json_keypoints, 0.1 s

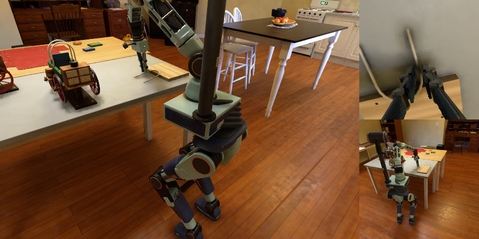R 533 -139 859, -3 -16 -99, 99 -15 -1, 16. Base. Camera -427 736 1320, 51 -67 -54, -78 -63 3
{"arm": {"points": [537.2, -120.2, 977.1, 515.7, -136.3, 858.8, 551.3, -141.9, 858.6]}, "base": [0.0, 0.0, 0.000]}

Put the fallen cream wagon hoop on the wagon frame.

{"arm": {"points": [531.6, -133.1, 997.8, 511.7, -138.4, 878.2, 547.2, -143.9, 878.0]}, "base": [-0.1, -0.2, 0.000]}
